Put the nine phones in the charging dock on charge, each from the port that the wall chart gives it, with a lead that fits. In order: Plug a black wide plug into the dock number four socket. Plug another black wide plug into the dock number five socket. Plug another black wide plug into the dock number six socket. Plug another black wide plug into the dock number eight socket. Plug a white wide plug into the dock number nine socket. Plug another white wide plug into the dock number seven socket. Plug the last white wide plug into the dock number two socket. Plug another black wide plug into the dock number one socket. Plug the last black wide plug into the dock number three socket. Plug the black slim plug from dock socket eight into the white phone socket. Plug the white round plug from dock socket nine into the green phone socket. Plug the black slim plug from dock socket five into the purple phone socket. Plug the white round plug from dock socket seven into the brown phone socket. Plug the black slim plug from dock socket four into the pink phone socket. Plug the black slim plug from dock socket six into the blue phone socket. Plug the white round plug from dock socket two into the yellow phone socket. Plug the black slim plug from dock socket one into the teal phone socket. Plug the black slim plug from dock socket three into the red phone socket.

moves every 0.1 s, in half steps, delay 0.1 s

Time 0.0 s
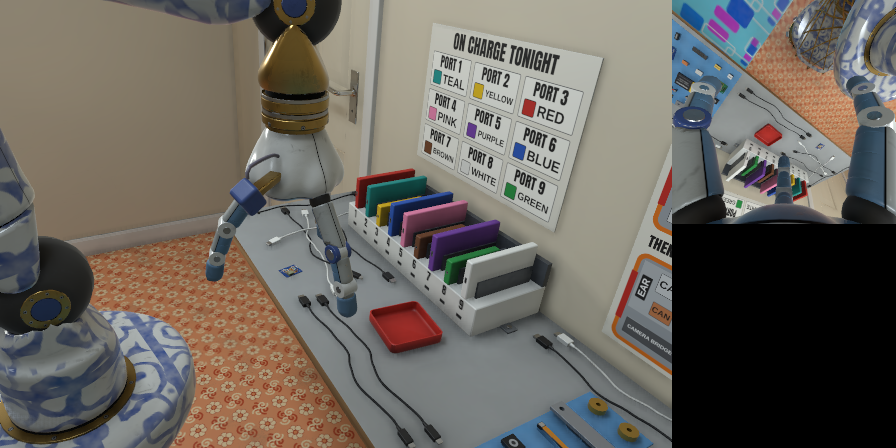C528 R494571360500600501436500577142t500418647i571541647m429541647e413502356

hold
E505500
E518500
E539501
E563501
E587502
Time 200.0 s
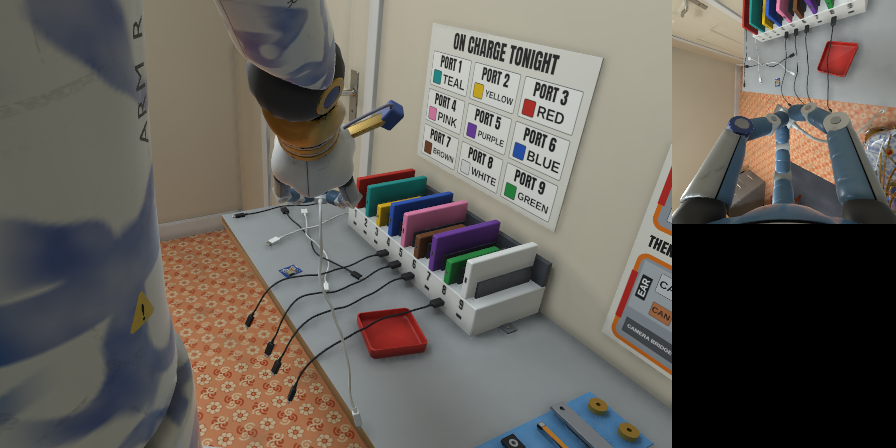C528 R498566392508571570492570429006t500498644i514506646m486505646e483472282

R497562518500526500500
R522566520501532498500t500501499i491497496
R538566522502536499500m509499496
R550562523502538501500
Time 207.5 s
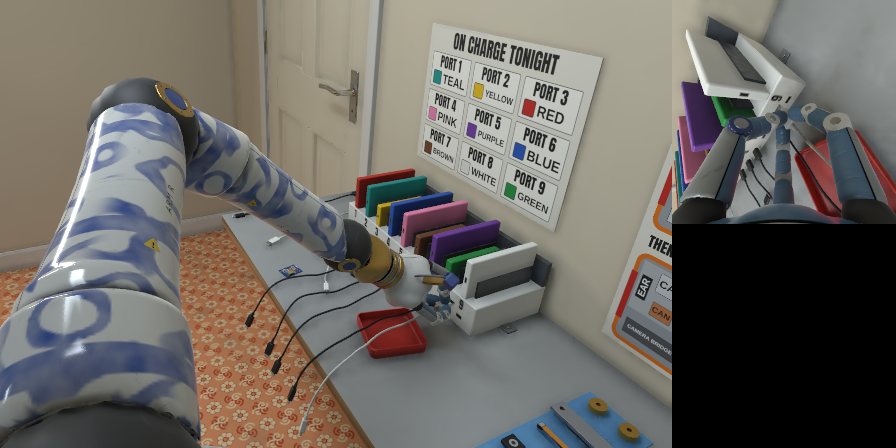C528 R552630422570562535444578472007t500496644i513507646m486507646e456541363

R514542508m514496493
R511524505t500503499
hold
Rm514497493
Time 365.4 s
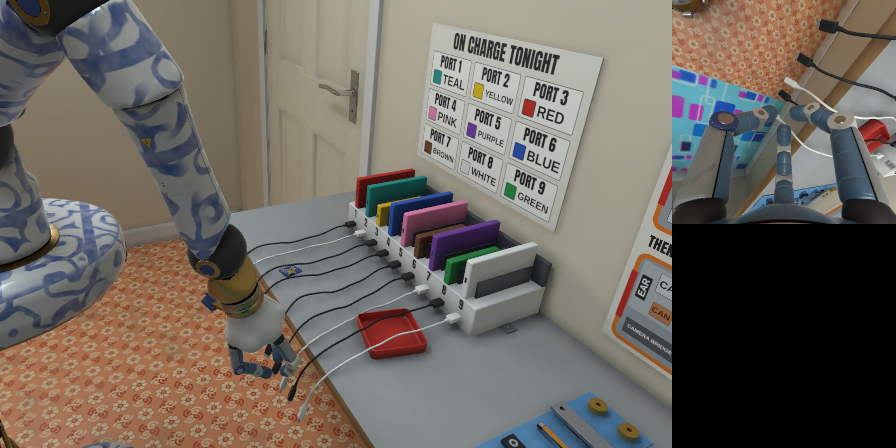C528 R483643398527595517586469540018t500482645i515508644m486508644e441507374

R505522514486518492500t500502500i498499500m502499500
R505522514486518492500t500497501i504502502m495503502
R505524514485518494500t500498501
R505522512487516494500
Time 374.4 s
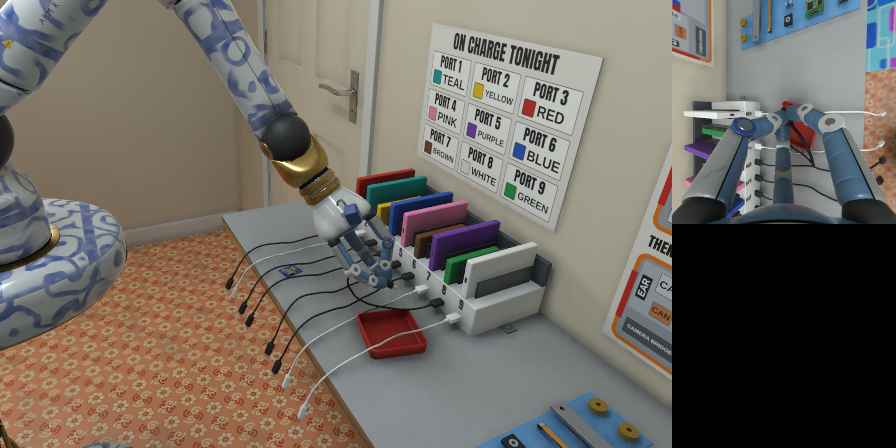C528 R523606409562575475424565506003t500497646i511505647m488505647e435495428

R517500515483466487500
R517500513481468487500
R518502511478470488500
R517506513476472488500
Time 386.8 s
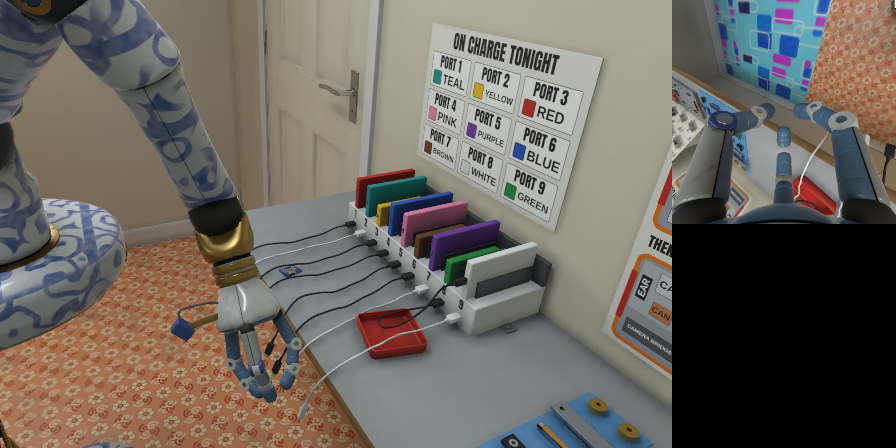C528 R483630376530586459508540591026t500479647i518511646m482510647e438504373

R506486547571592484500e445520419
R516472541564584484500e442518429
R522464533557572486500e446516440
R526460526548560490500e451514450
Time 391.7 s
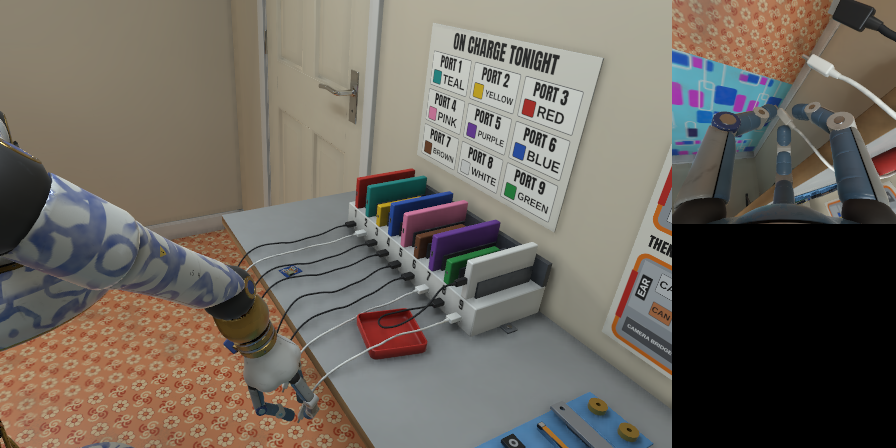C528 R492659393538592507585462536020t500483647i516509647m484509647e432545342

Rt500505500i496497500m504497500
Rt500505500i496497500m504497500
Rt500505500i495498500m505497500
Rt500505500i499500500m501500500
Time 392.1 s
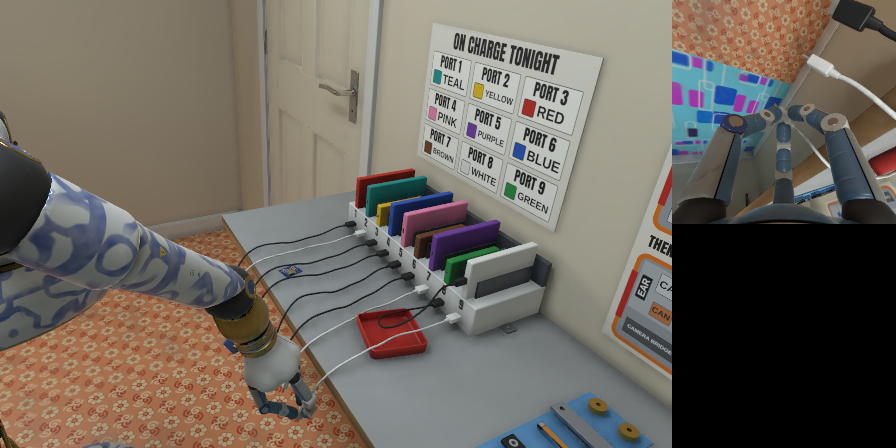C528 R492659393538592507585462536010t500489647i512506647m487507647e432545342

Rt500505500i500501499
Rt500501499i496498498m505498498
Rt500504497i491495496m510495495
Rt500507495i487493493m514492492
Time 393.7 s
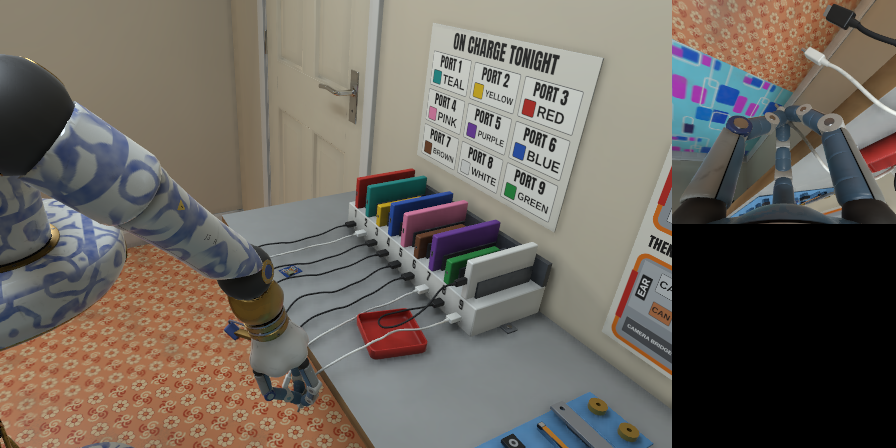C528 R493650392526596507583474548002t500496644i510503646m489505647e436530350

R510436501491472525500
R509438498491470525500
R509442498492468521500
R510446501492466516500
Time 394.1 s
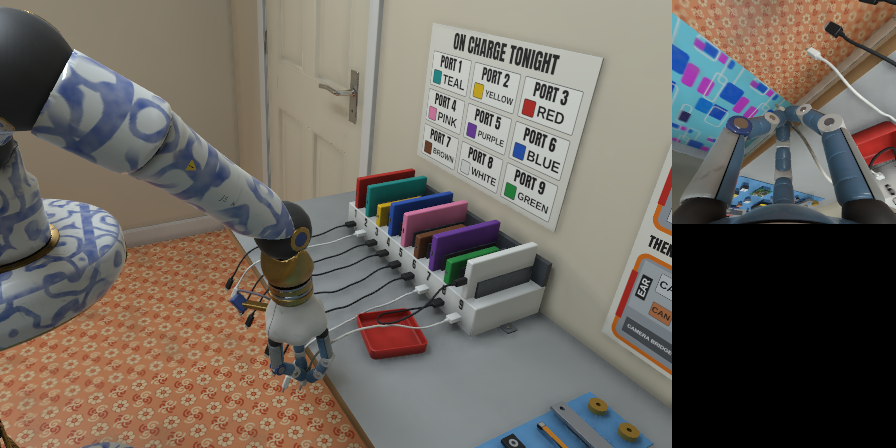C528 R494637391509599504574490566002t500495645i510503646m489505647e437522355

R513454499491464512500
R516458500489464510500i484497492e508496510
R517460498490464508500e508496510
R517462498488464505500e507492512
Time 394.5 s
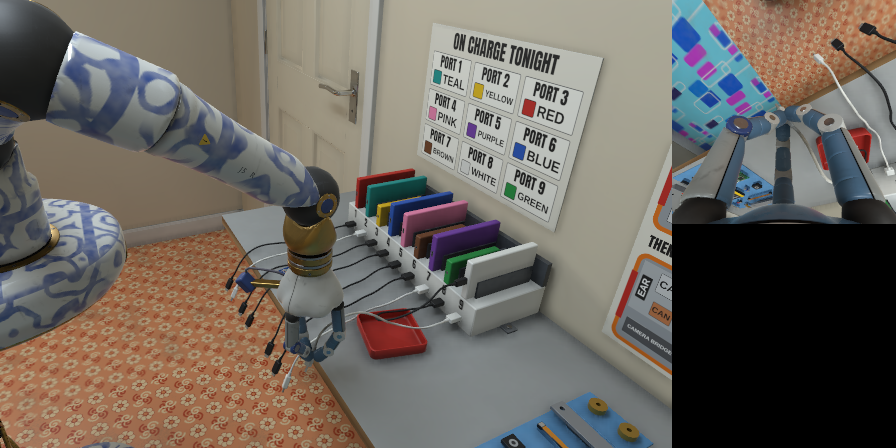C528 R497627391501600499555501584002t500495645i510503646m489505647e438521356

R515462498488464505500t500503499
R515462498488464505500
R516462500491464504500
R516462500491464504500
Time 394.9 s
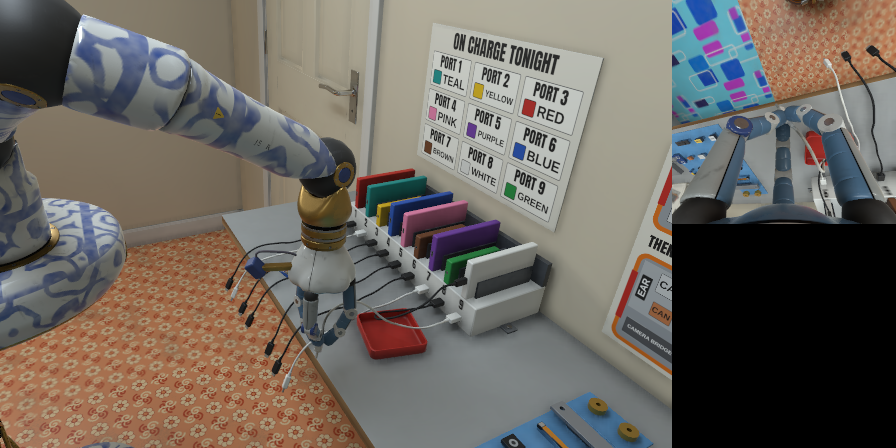C528 R500619390499600491530509595002t500495645i510503646m489505647e439519359

R516466502489464503500
R515470504489464503500
R514476510487464501500e507494514
R515482512488464497500m516495491
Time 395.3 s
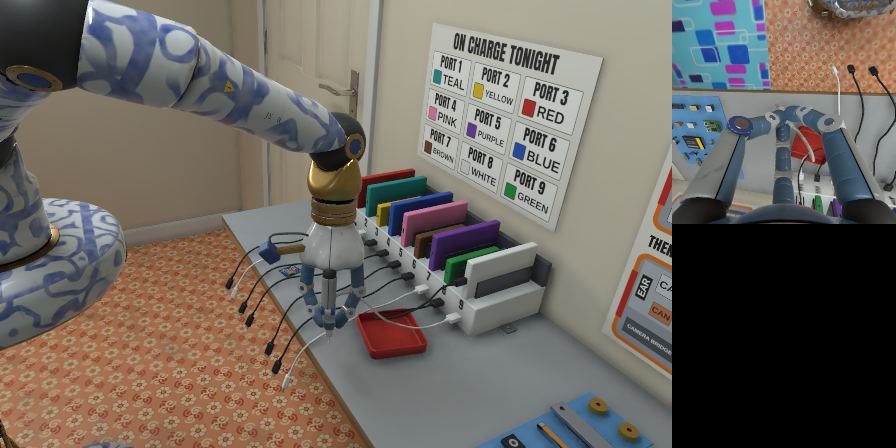C528 R504612391501599483504517599002t500495645i510503646m489505647e440516363

R514488516489464495500i484498491
R513490520489464495500
R513492522487464494500
R515494523487464494500t500502499
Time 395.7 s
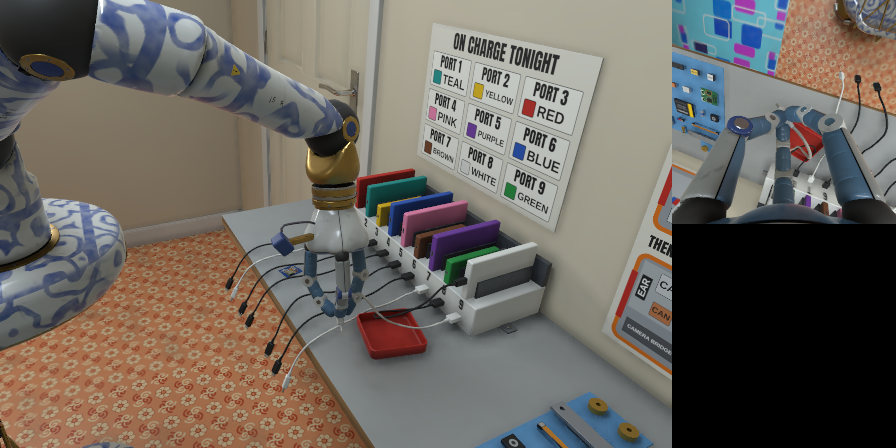C528 R507609394509597476479525594002t500495645i510504646m489505647e441514366

R513494520489464493500e504496509
R513492520489464493500
R513492520489464493500
R513494520489466495500
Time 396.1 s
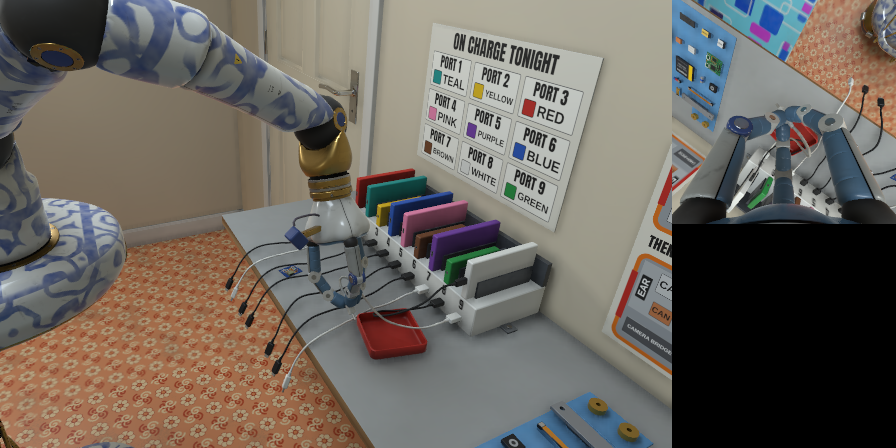C528 R510608398521594472456534583002t500495645i510504646m489505647e442513369

R507496512493480496500
Ri483498492
hold
hold
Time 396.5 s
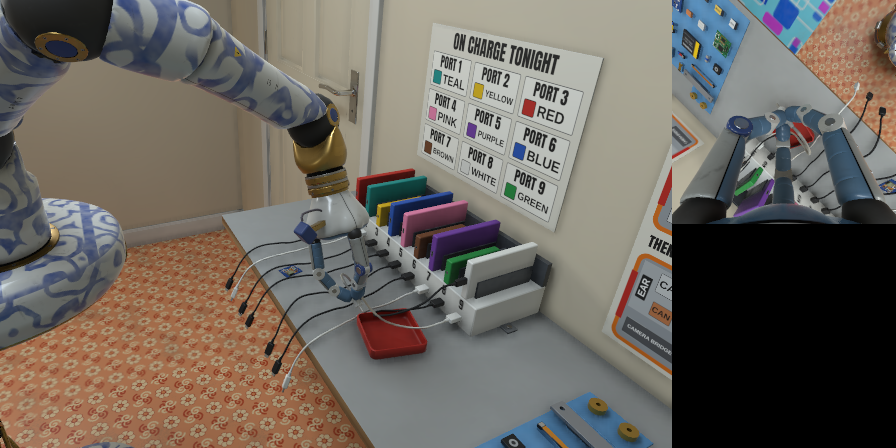C528 R512607401527592471447539575002t500495645i510504646m489505647e442511371

R506496508496484499500
R512494516491470496500
R513494520489464495500t500501499e499498504
R513494520489464493500e498498501
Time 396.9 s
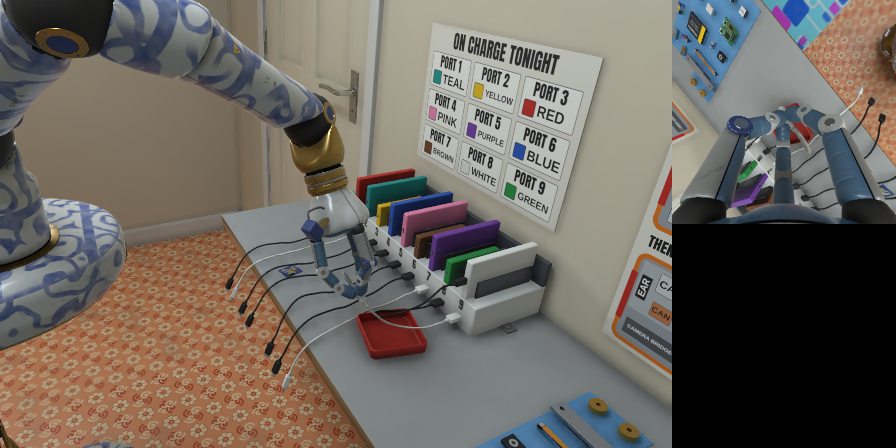C528 R513607403532590472438543566002t500495645i510504646m489505647e442510372

R515494521490464491500e498496501
R517494521490464489500m517496491e498494501
R517496521492464490500e497496497
R517498521495464488500t500501500e493498494
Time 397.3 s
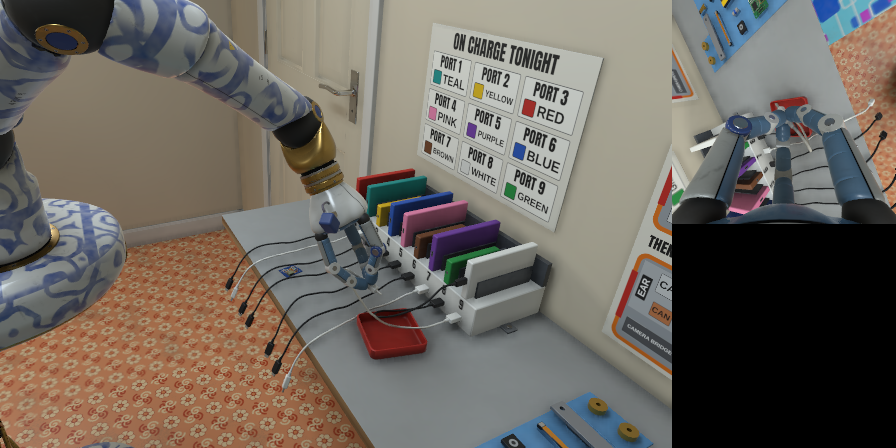C528 R517605407545586475426551544002t500495645i510504646m489505647e442510372

R517500521495464486500e494500490
R519500522496466484500e495504488
R519500522498466485500e495506486
R519502522498464485500e496510482
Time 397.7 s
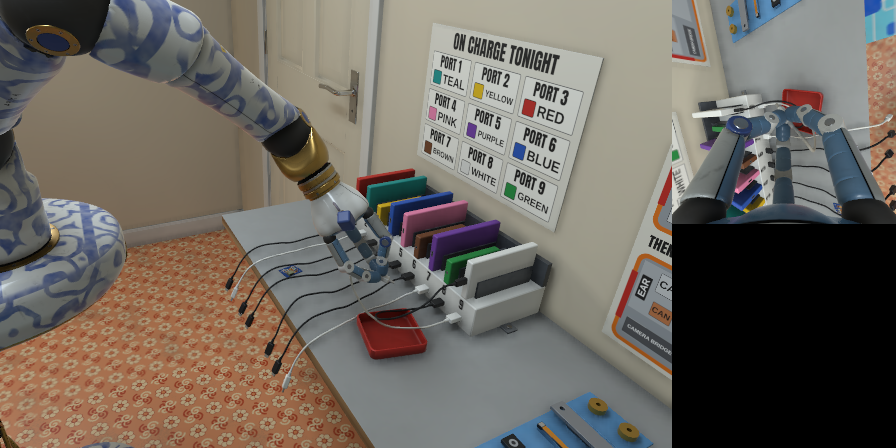C528 R521605412558580486423560523002t500495645i510504646m489505647e441510371

R521504522498464485500e499514481
R523508523498464485500e501522480
R524514525497464487500e506530479
R526520528497464487500e510538478
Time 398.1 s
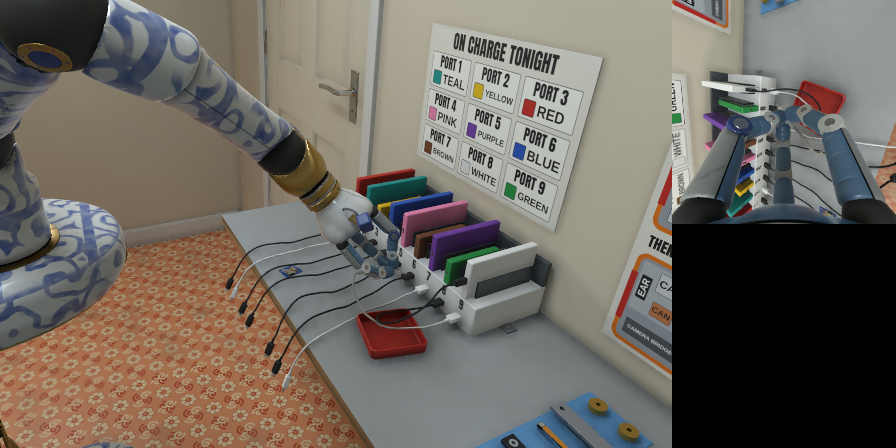C528 R526606418568573501427568501002t500495645i510504646m489505647e441513367

R528528528499464487500e514548477
R532534529499464489500e516554477
R531540531501464490500e519560482
R533542532501464490500e520560487
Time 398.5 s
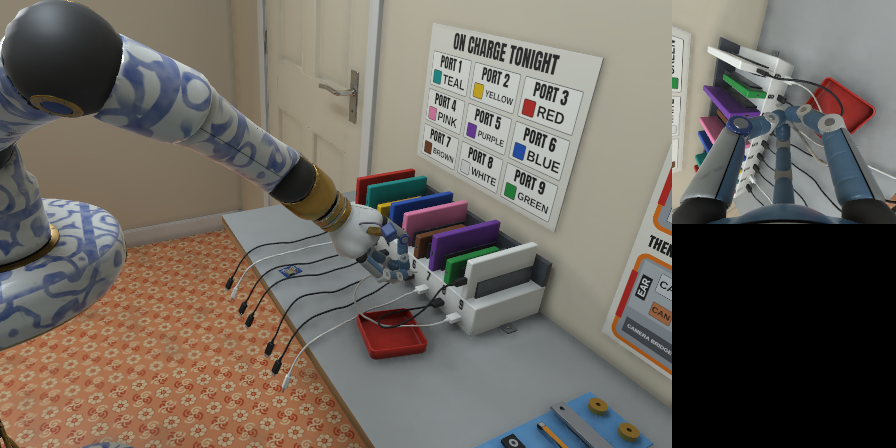C528 R532612425571568518435573482002t500495645i510504646m489505647e444522363

R532538529500470492500e520554495
R533532525500476494500e520546503
R535522524501484496500
R538514522501492498500
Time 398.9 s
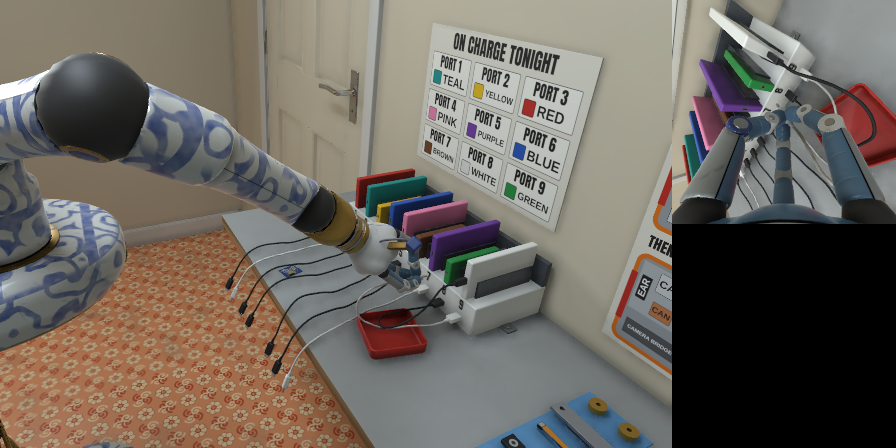C528 R539620431569564533443577469002t500495645i510504646m489505647e448532363

R538506520501498498500
R535504517
R522502510
R509500504
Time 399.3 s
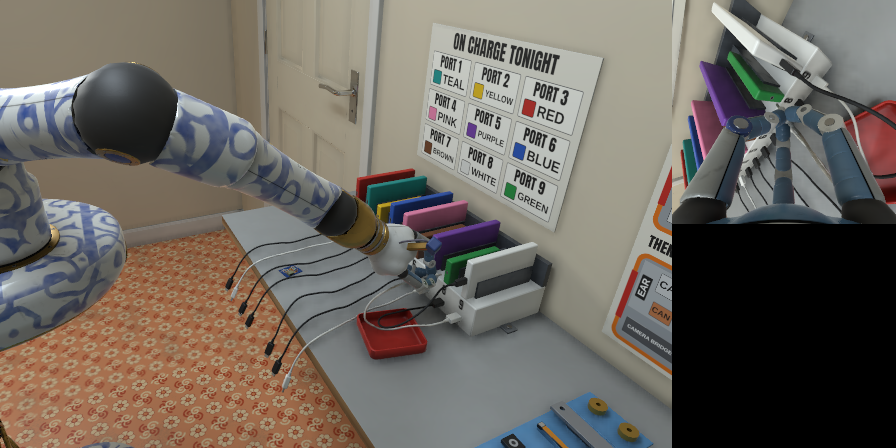C528 R547621436569564535445577468002t500495645i510504646m489505647e453535369

hold
hold
Rm518496490
hold
hold
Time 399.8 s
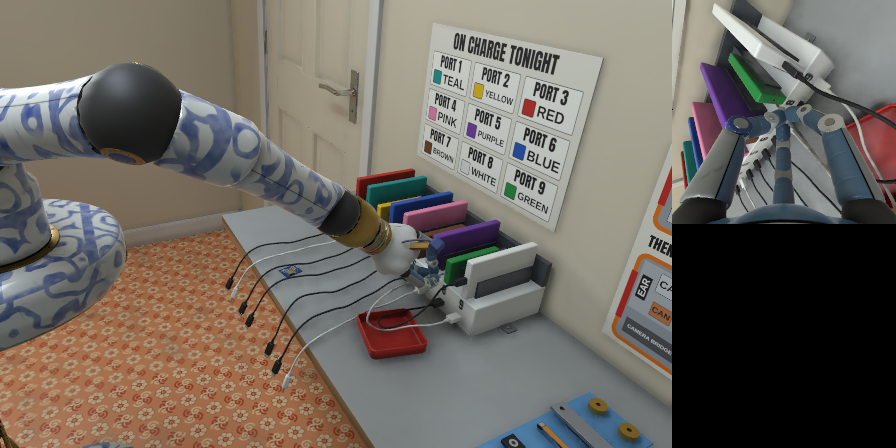C528 R547621436569564534445577468002t500495645i510504646m489505647e454535370

R502500501t500502499i481496490m519495489
R504498499501500498500i480496489m520494488
R504498499t500503499
R504498499501500498500
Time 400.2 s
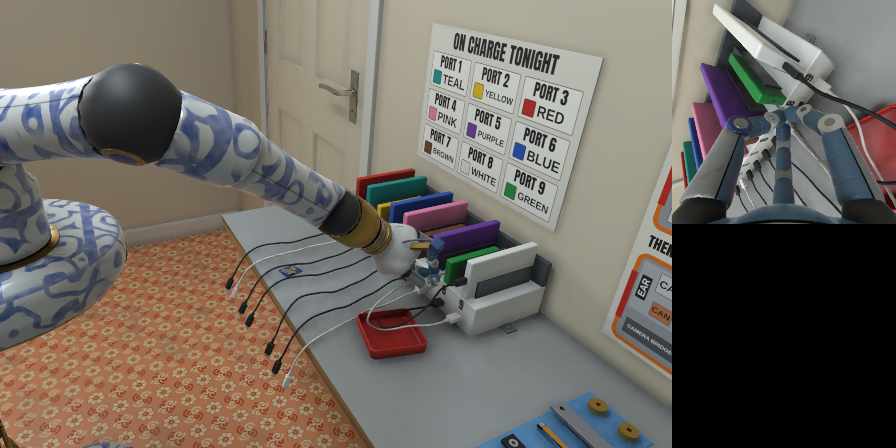C528 R548621436569563535445577469002t500495645i510504646m490505647e454536370

R506498502501500498500
Rt500502499
R503500503
hold
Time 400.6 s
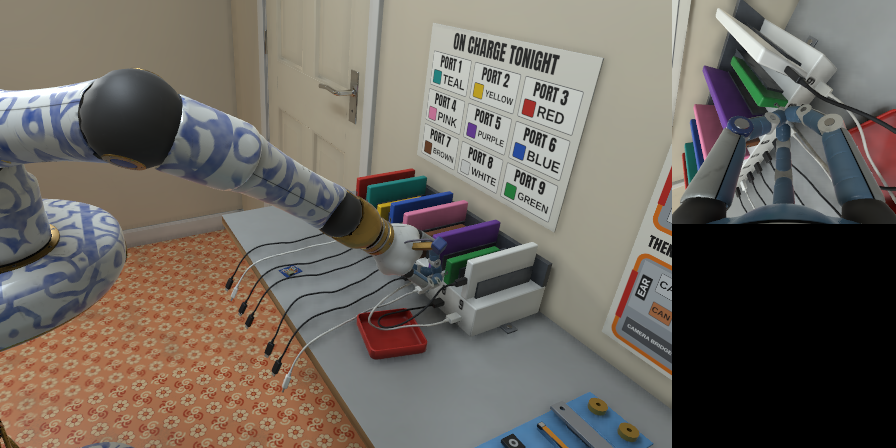C528 R549621436570562535446578469002t500495645i510504646m490505647e454537370

R501502502
R501502502
R501502502i480497489
R501500502
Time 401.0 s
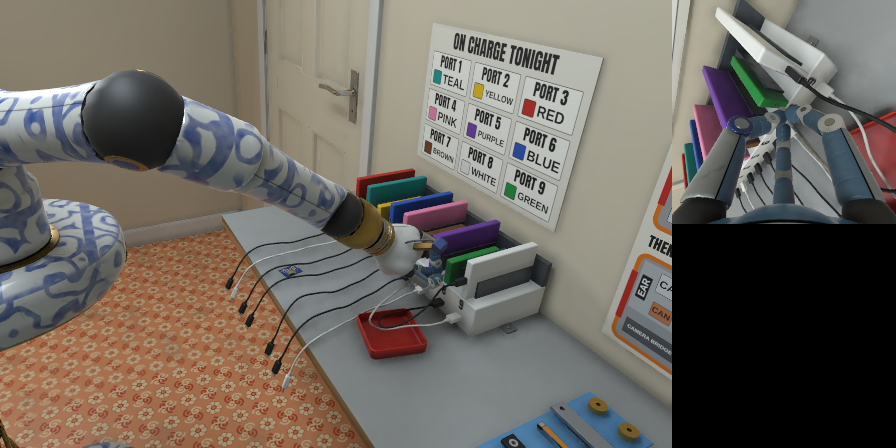C528 R549621436570562535446578469002t500495645i510504646m490505647e454537371

R503500503
hold
R503500503
R504498501
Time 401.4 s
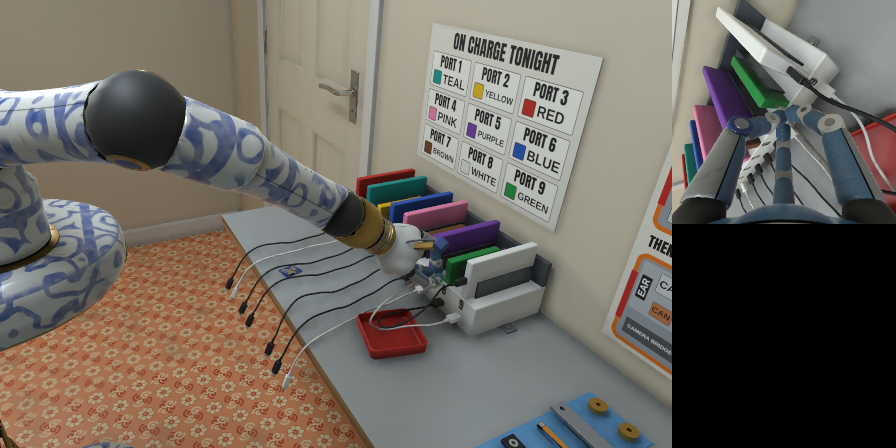C528 R550621437570562535446578469002t500496645i510504646m490505647e455537371

R504500501
hold
hold
hold
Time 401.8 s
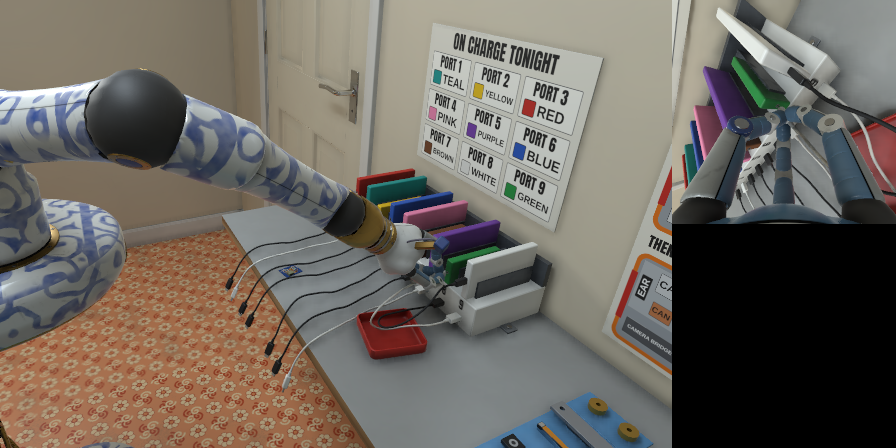C528 R550621437570562535446578469002t500496645i510504646m490505647e455537371

Rt500503498i476495485m524492484
R504500501t500504498i476494485m525492484
R505500503i476495486m524492485
R505500503
R508500502
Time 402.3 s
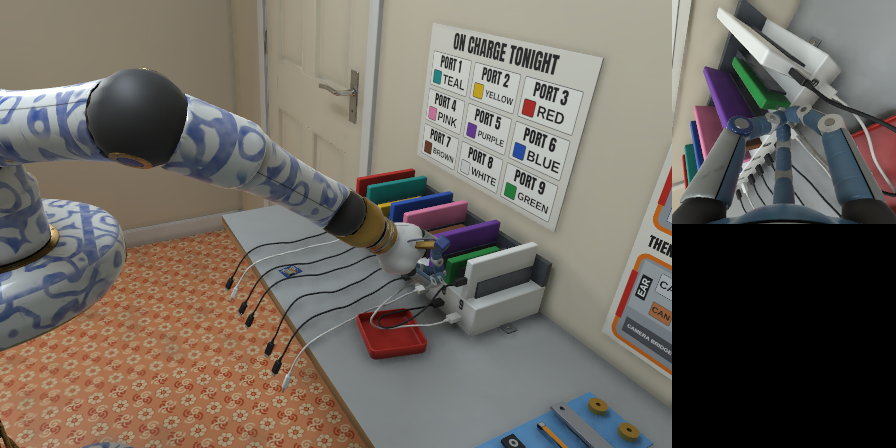C528 R550621437570562535446578469001t500496645i510504646m490505647e455537372

R508500502
R507502504
R509502504t500503499
R509500504
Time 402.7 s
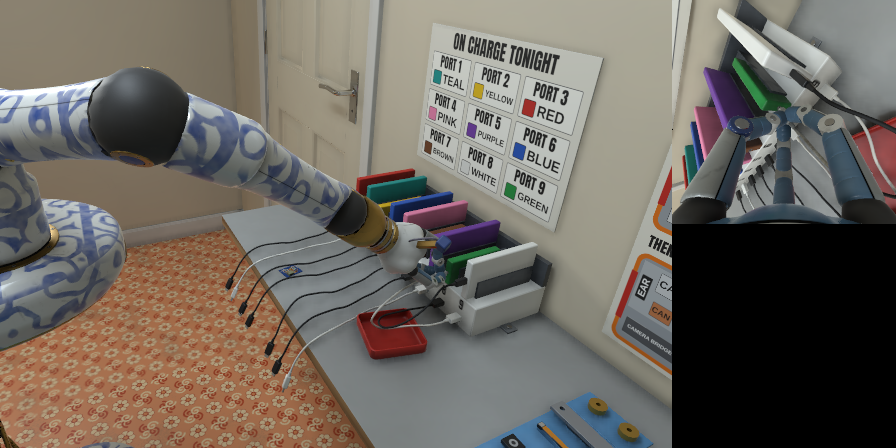C528 R551621437570562535446578469001t500496644i510504646m490505647e455537372

R509500504i476495485m524492484
hold
hold
hold
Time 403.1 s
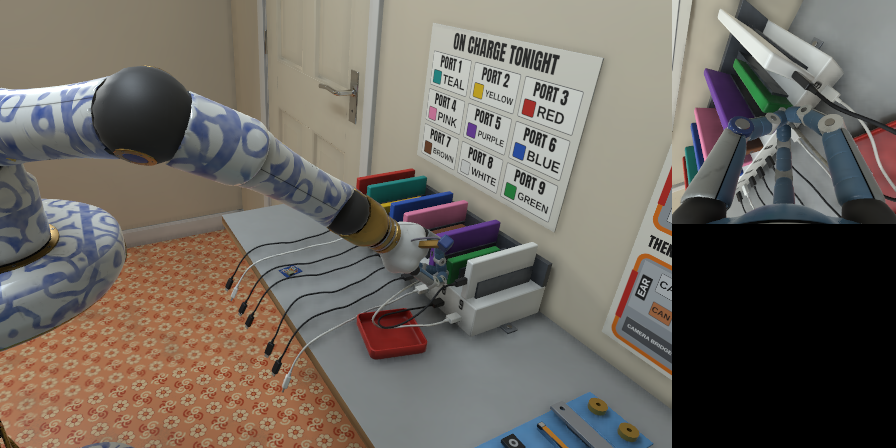C528 R551621438570562535446578469001t500497645i509504646m490506646e456537373

R501502502t500510494i467489475m534485472
R500502500t500512493i470489478m531485476
Rt500504498i489496494m512495494
R500500500t500499500i500501500m499501500
Rt500498500i501501500
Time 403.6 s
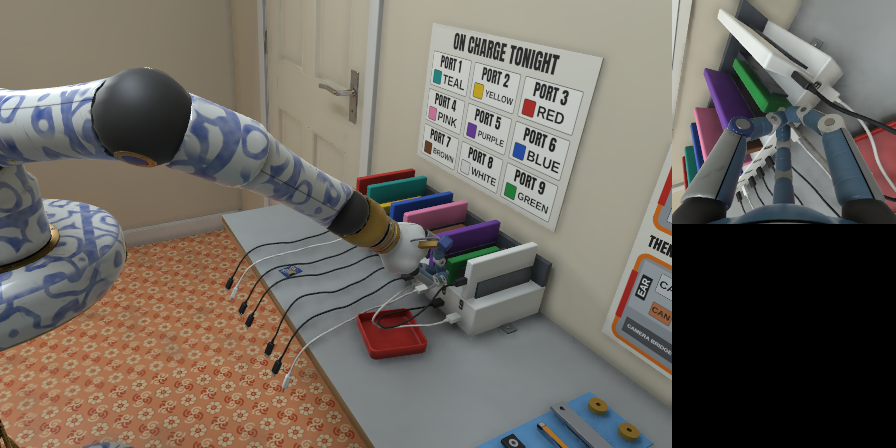C528 R551621437570562535446578469001t500497645i510504646m489505647e455537373

Rt500497500i501501500m499501500
Rt500497500i501501499m499501499
hold
Ri501501500m499501500
hold
R498496499
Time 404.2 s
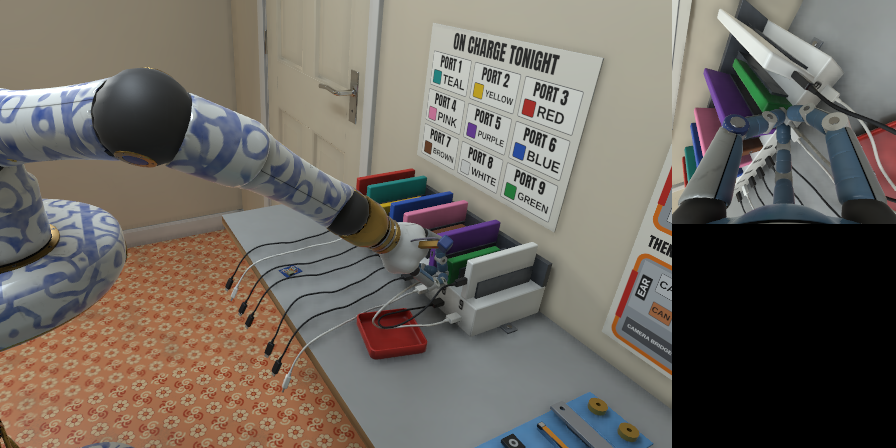C528 R551621438570562535446578469008t500493645i512506646m487507646e455537373

R494494498t500496501m502499500
R489488495t500495501i499500500
R485484494t500493502i501502501m499501500
R484480492t500493501i502503500m497502500
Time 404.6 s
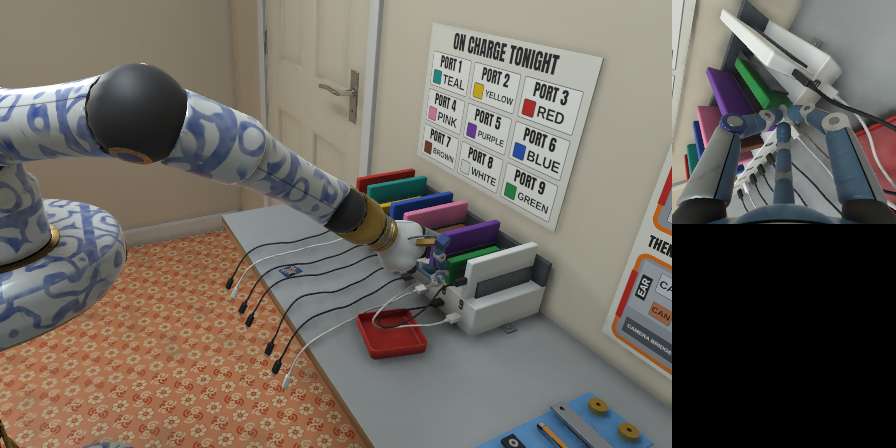C528 R550620437570562535446578469010t500489645i513506646m488507647e455536372

R484480492i503502500
R484482492
R487486493
R492492498
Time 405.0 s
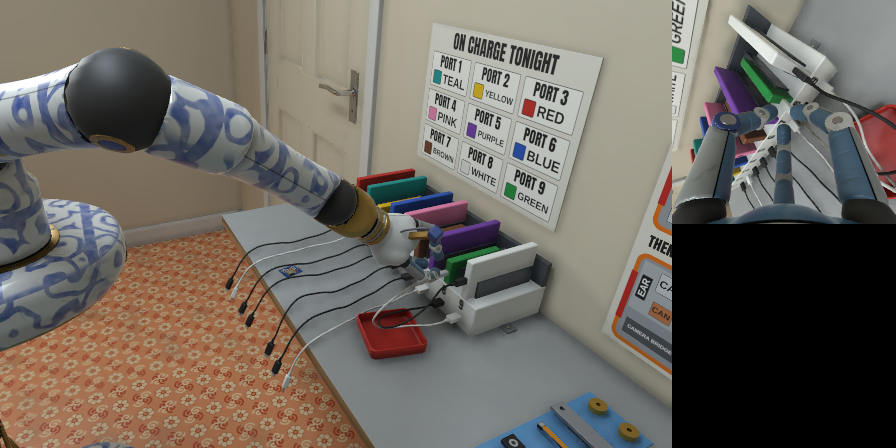C528 R546616435570562535446578469019t500483646i515508646m485509647e452532369

hold
hold
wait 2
R491486496
R480470490t500496500i503502500m498502500
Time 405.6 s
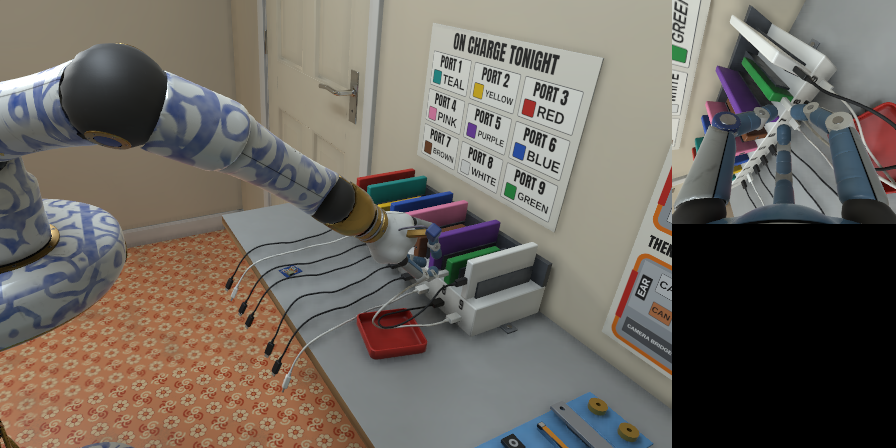C528 R546615435570562535446578469019t500483646i515508646m485509647e451531369

R469454484t500495500m497502500
R461446482i503502500m497502500
R452442477
R445440473
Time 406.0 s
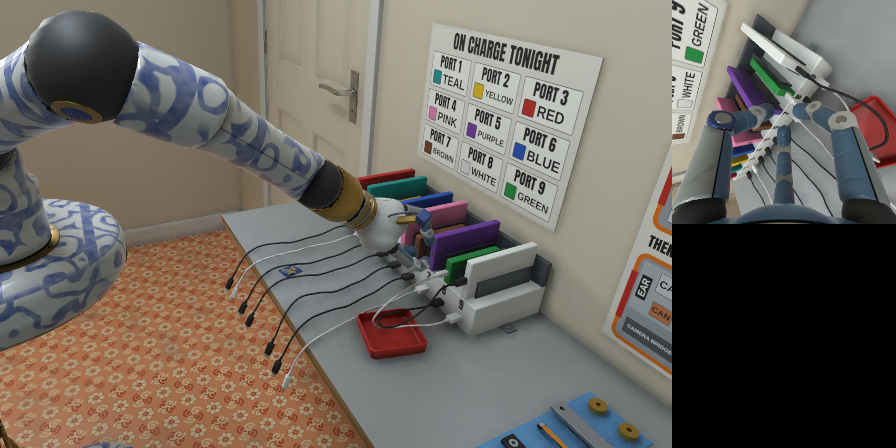C528 R540607432570562534446578469026t500479646i518510646m482510647e445522365

R445442473
R451450475
R460460479
R469468485
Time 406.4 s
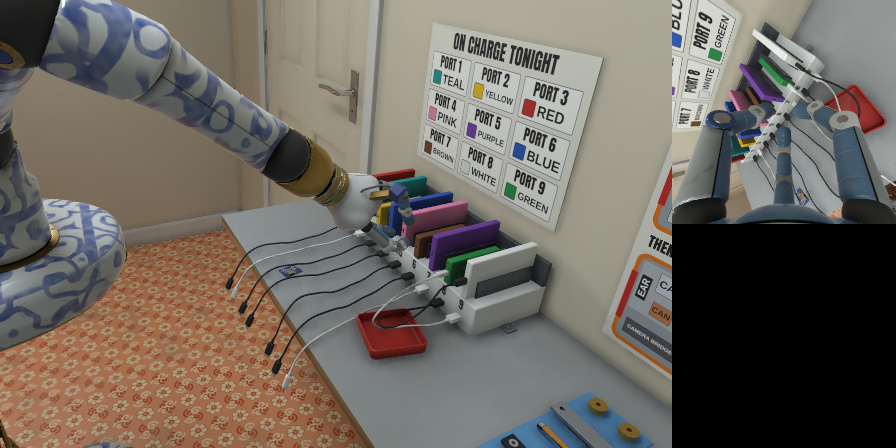C528 R528595426570562534446578469028t500478646i519511646m481511647e434510361

R484482492
hold
hold
R500500500
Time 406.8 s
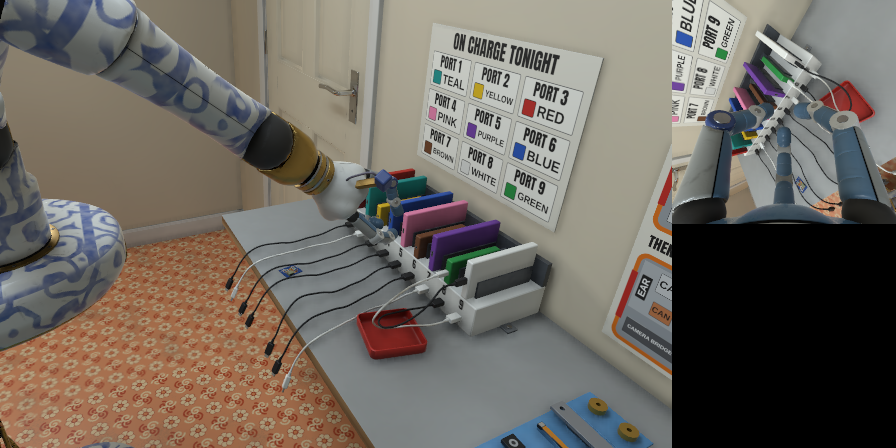C528 R524591424570562534446578469028t500478646i519511646m481511647e429505361

hold
R498504501501500502500
R492514506506504508500
R482526512511508513500
R473540518517512523500e514496518
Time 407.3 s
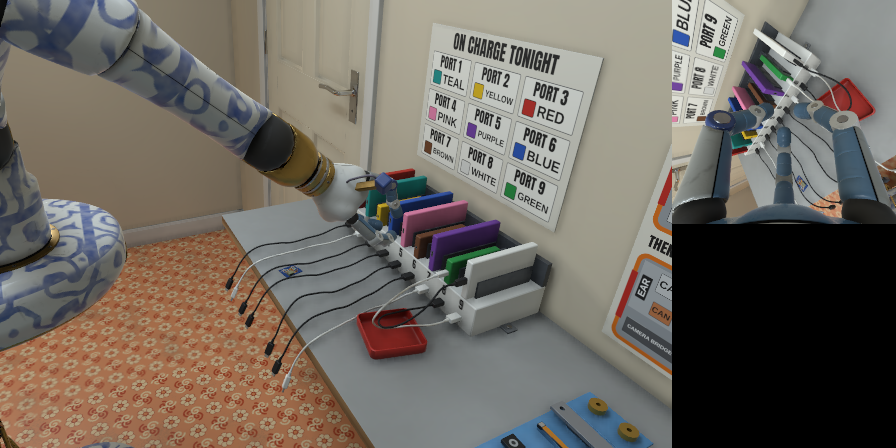C528 R524592425569563535444577471028t500478646i519511646m481511647e429505361

R463552521523518531500e520488534
R455562523525526538500e522484541
R445568521528534545500e523484547
R438570515528542551500e522480558
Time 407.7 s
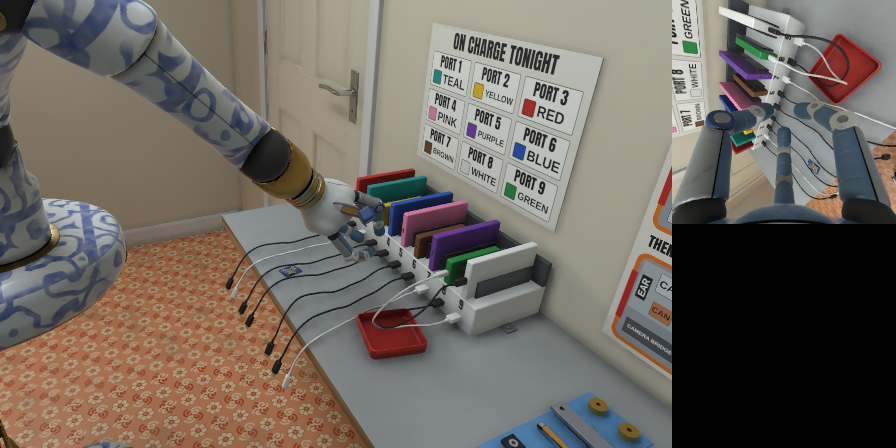C528 R516603429559572537426566490028t500478646i519511646m481511647e433505366

R433568511529550553500e522476566
R429562504529558555500
R426556497526566559500
R430546492524574558500
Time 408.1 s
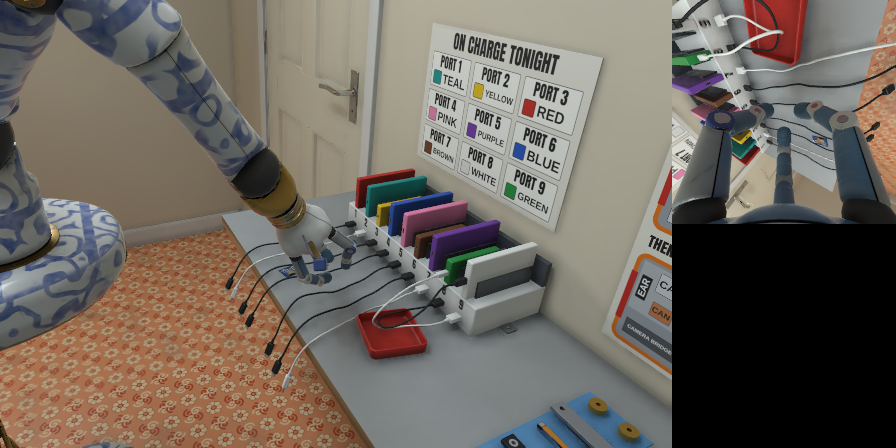C528 R501618431542583535411532532028t500478646i519511646m481511647e437501376

R435536489521580553500e506470586
R438524484518586550500e499474581
R444514479516588548500e495474579
R450504478513590543500e492474578
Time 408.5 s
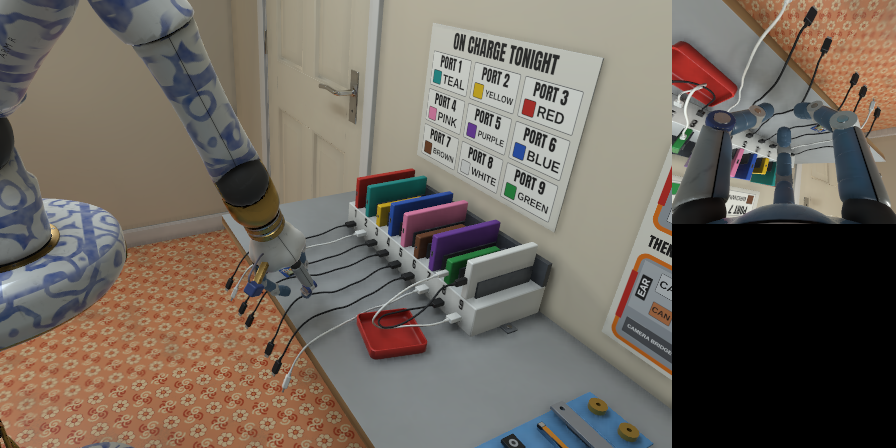C528 R487626428526592530439491579028t500478646i519511646m481511647e438496390

R461496482513592537500e486476575
R467488485512590532500e482478568
R474482489513584528500
R480480490512578524500
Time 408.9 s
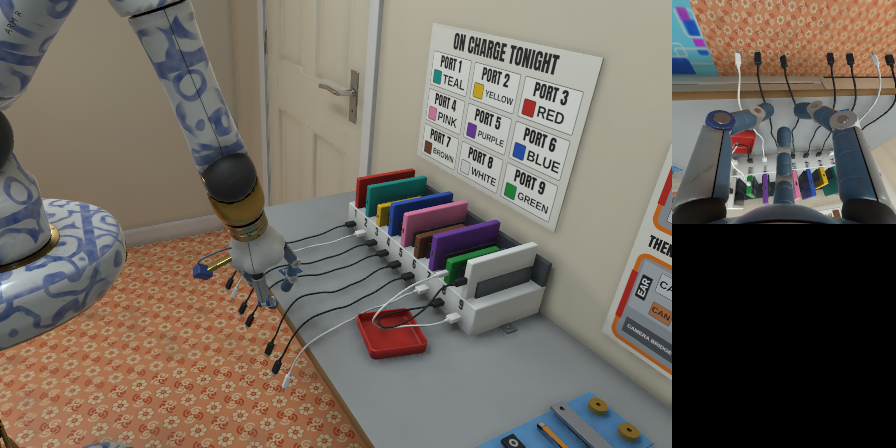C528 R478626424518595525506473596028t500478646i519511646m481511647e435491404

R486480492511572520500
R491480496512564518500
R492480498511554513500e482490530
R494484498510544511500e485492525
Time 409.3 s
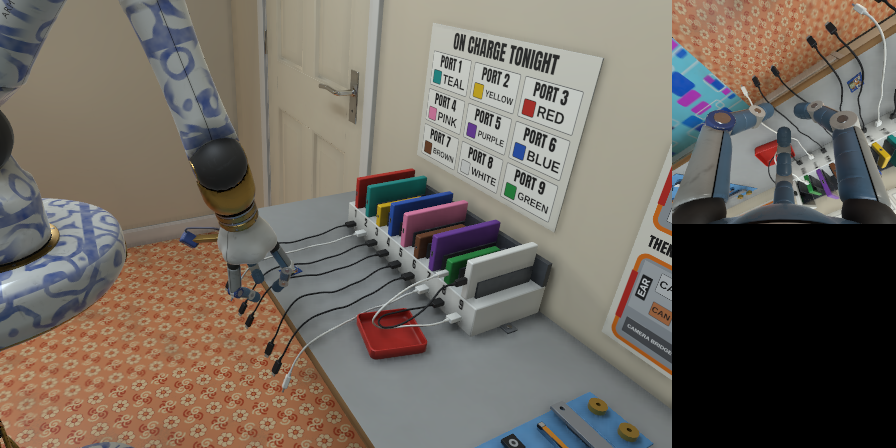C528 R475621422516595525558470576028t500478646i519511646m481511647e430488412

R496488501507532506500e488494515
R498492499505520503500
R500496500501510502500
hold
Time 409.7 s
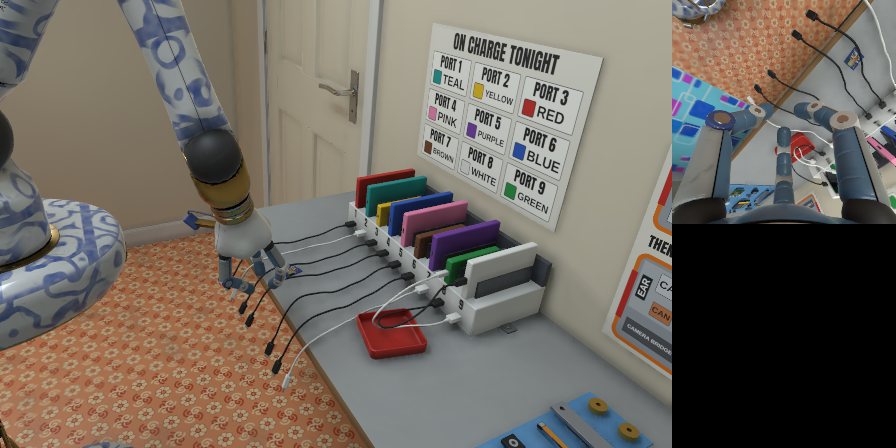C528 R474618422518595526576470558028t500478646i519511646m481511647e427486415

R500500500
hold
hold
R496512501502500501500
R491528502503500503500
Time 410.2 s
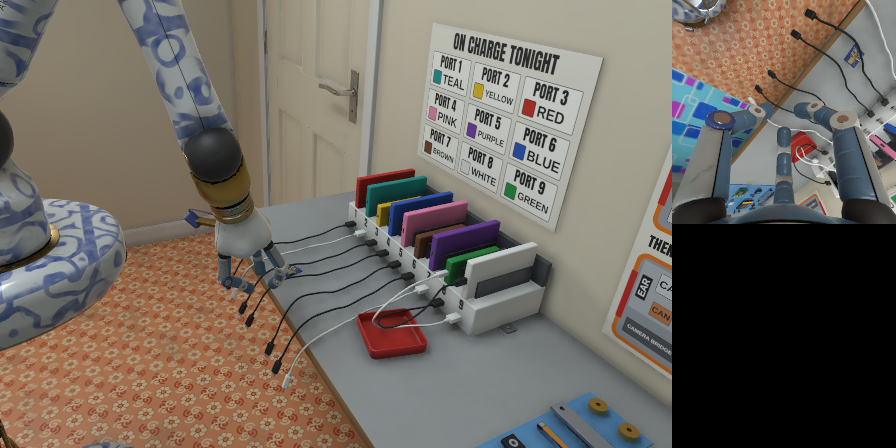C528 R474618422517595525577471557028t500478646i519511646m481511647e427486416

R490546497
R492556498
R493562496
R493562496
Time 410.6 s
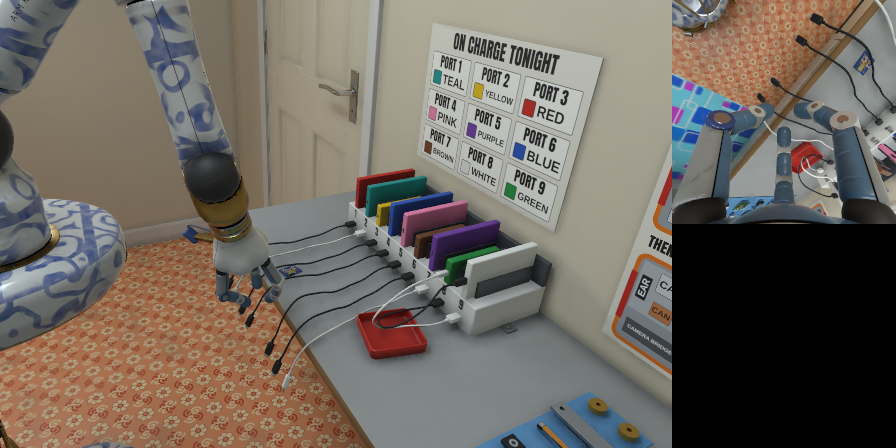C528 R472627422516595526578471556028t500478646i519511646m481511647e435491413

R493554496
R496540499
R498522499
hold
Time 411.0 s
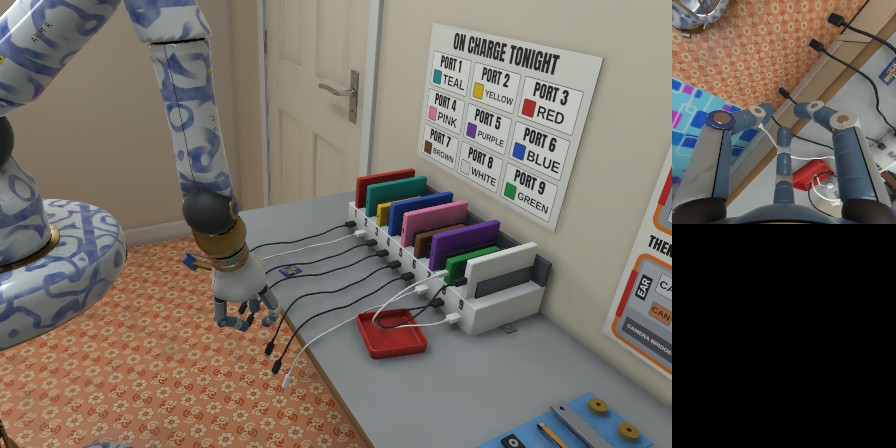C528 R471639421516595527578471556028t500478646i519511646m481511647e444500411

hold
hold
hold
R504506501502494501500t500501500i499500500m501500500
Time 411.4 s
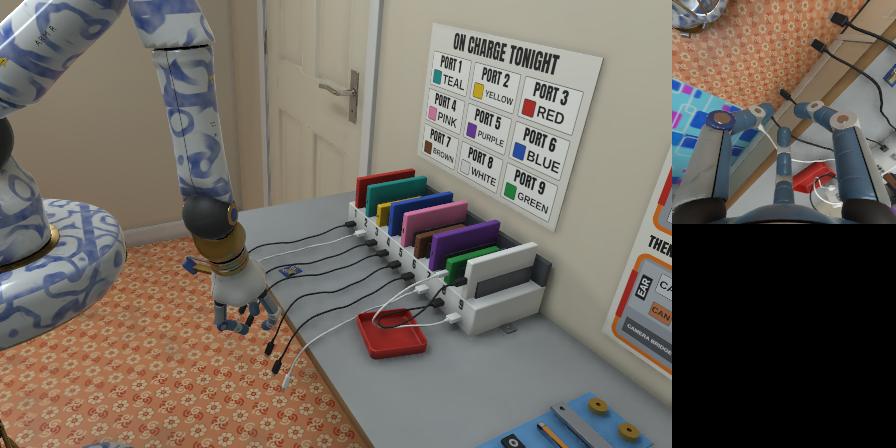C528 R471639421516595526578471556028t500478646i519511646m481511647e444500411

R506514500504486501500t500507497i491495496m510494495
R509520498506482502500t500501500i499499500m502499500
R510522501508480502500t500503499i495497498m505497498
R510522501508478502500t500512494i485491491m515491491
